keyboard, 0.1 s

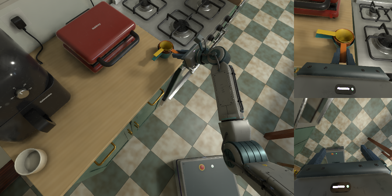R 769 463 470, 0 100 0, 100 0 9, 110. L 184 583 463, -61 60 52, 65 0 76, 17. Camera 636, 6 93 36, 100 -7 0

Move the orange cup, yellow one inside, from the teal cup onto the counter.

L> a1 r12 s1 x17
